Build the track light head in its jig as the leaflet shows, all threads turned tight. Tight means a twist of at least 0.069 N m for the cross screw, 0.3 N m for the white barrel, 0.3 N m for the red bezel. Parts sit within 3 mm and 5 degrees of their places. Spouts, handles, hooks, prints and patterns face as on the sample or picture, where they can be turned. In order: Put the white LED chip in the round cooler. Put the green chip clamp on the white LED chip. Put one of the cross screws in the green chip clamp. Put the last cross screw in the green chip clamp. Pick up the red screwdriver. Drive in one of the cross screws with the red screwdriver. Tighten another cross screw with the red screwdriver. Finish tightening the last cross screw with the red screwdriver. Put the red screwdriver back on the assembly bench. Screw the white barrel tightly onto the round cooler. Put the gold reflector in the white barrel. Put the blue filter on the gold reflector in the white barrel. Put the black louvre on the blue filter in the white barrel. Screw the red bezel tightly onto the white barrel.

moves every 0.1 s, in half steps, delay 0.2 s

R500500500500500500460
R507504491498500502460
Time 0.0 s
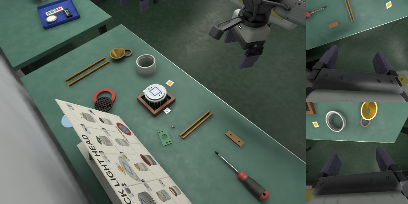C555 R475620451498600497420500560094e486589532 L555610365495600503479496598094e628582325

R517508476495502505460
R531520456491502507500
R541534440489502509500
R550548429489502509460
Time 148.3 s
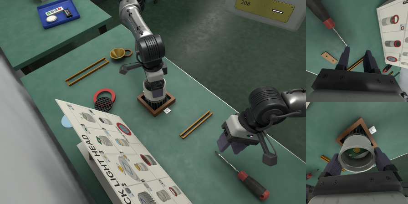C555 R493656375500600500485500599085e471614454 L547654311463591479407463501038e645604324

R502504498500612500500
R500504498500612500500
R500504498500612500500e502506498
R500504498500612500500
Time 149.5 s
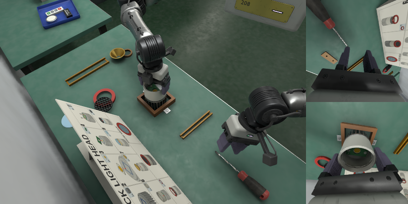C555 R493657375500600500585500448085e472618454 L547653311463591479407462501038e645604324

R500504498500612500500
R498504498500612500500
R498504498500612500500
R498504498500612500500e502510500
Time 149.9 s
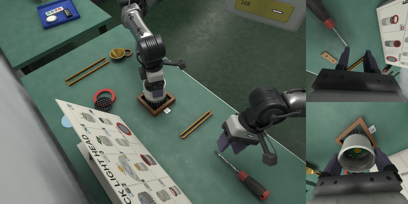C555 R493657375500600500513500401085e473620454 L547653311463591479407462501038e645604324

R500504498500612500500
R500504500500604500500
R500504500500566500500
R500504500500526500500
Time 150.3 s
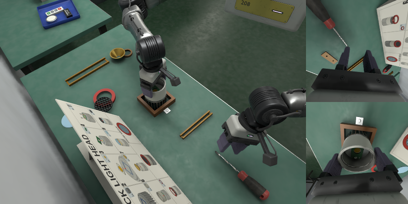C555 R493657375500600500447500415085e473623453 L547654311463591479407463501038e645604324

hold
hold
R500504500500500500510
hold
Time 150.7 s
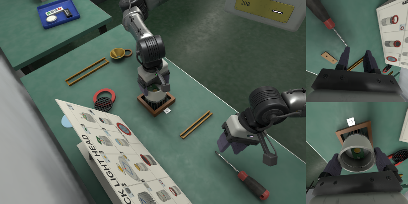C555 R493657375500600500418500443085e474624453 L547653311463591479407462501038e645604324

hold
hold
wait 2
R500500500500496500500
R500498498500486500500
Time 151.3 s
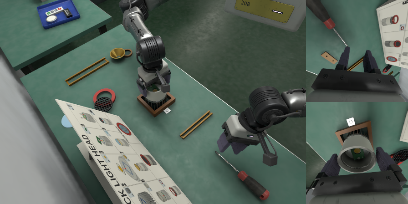C555 R493657375500600500418500443094e474624453 L547653311463591479407463501038e645604324

R502496498500468500500
R502496498500436500500
R502498500500406500500e496482500
R500498500500390500500
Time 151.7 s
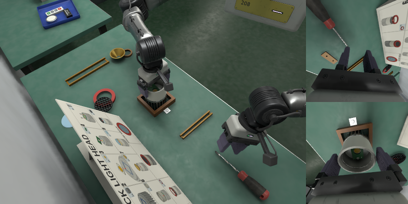C555 R493657375500600500428500431094e474624453 L547653311463591479407462501038e645604324

R498498500500386500500
R500500500500386500500
R500500500500388500500
R500500500500386500500
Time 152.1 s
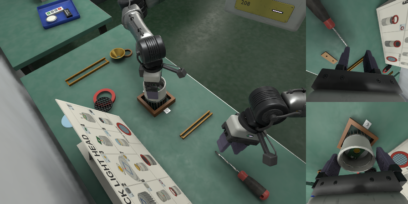C555 R493656375500600500496500400094e473621453 L547653311463591479407462501038e645604324

R498500500500386500500e496484500
R500500500500386500500
R500500500500386500500
R500500500500388500500
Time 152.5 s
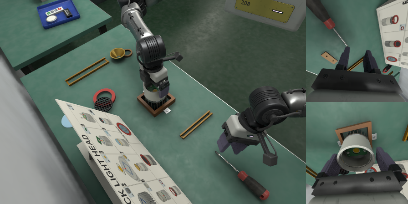C555 R493657375500600500570500429094e472619453 L547653311463591479407463501038e645604324

R500500500500388500500
R500500500500386500500
R500500500500386500500e498484498
R500500500500386500500
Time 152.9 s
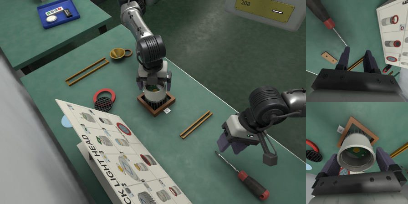C555 R493657375500600500600500501094e472617454 L547653311463591479407462501038e645604324

R500500500500386500500
R500500500500388500500
R500500500500388500500
R500500500500386500500
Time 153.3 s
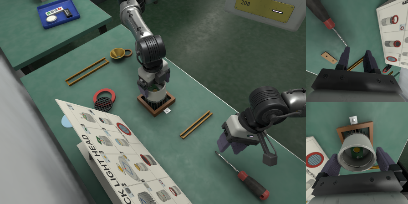C555 R493657375500600500575500566094e472615454 L547653311463591479407462501038e645604324

R500500500500386500500e498488500
R500500500500386500500
R500500500500386500500
R500500500500386500500
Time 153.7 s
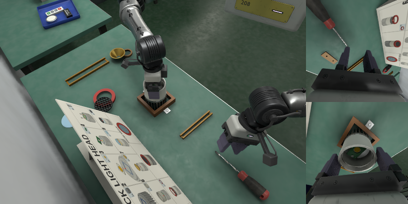C555 R493657375500600500495500600094e471614454 L547653311463591479407463501038e645604324

R500498500500388500500
R500500500500386500500
R500500500500386500500e498490502
R500500500500386500500
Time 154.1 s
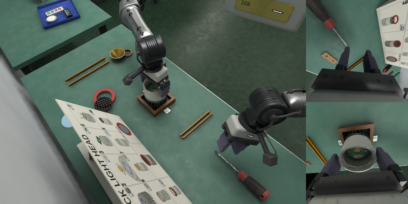C555 R493656375500600500425500566094e471613453 L547653311463591479407462501038e645604324

R500500500500394500500
R500500500500430500500
hold
hold
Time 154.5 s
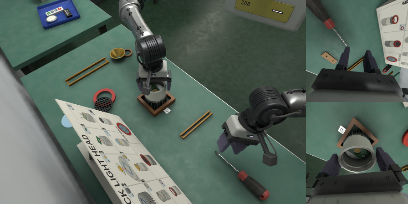C555 R493657375500600500400500495094e471611453 L547653311463591479407462501038e645604324

R500500500500500500460
R500500500500500500460
R500500500500500500460
R500500500500502500460
R502502500500500500490
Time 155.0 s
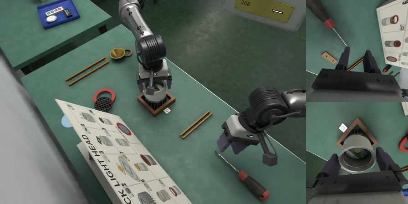C555 R493656375500600500401500490090e471611453 L547653311463591479407462501038e645604324

R502500500500500500490
R502502500500508500490
R502502500500544500500
R502504500500582500500e500500500
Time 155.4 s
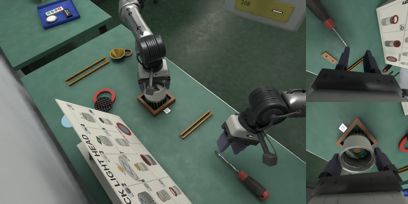C555 R493656375500600500400500490085e471611453 L547653311463591479407462501038e645604324

R502506500500604500500
R502506500500608500500
R504508500500610500500
R504508500500610500500
